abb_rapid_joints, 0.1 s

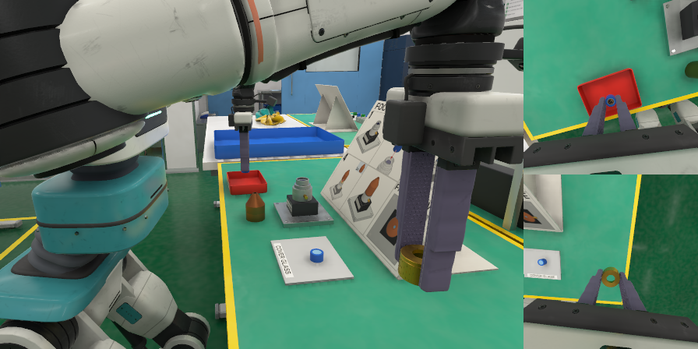R joints 105 53 -89 77 -84 105 -159, 517 -370 957, 0 0 -100, 7 -100 0, 39. L joints 100 83 -90 134 98 -96 51, 308 325 868, 0 0 -100, 0 -100 0, 24. Torso joints 257. Base. Camera 361 -658 1139, 0 96 -29, 100 0 -1
T_ROB_R: MoveAbsJ [105.2,52.7,-88.6,76.9,-83.7,105.1,-159.1], vmax, fine, tool0;
T_ROB_R: g_MoveTo 38.5;
T_ROB_L: MoveAbsJ [99.8,82.9,-89.8,133.8,98.0,-96.3,51.2], vmax, fine, tool0;
T_ROB_L: g_MoveTo 23.5;
Set_torso [257.1];
Set_base [0.0,0.0,0.0];

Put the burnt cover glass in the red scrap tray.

T_ROB_R: g_MoveTo 24.9;
T_ROB_L: MoveAbsJ [98.9,83.1,-90.3,134.0,97.0,-95.4,51.1], vmax, fine, tool0;
T_ROB_L: g_MoveTo 17.6;
